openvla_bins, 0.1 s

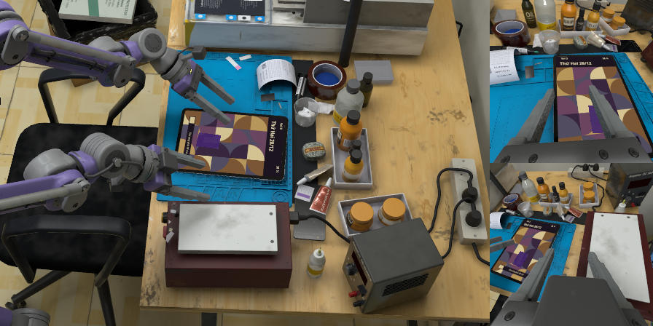R -88 35 1545, 68 21 71, 14 90 -40, 60. L -41 -124 1783, 73 55 41, -13 70 -70, 60. Camera 1455, 4 -57 -82

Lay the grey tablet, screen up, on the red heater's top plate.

133 119 143 127 133 132 193 131 126 130 127 129 128 193
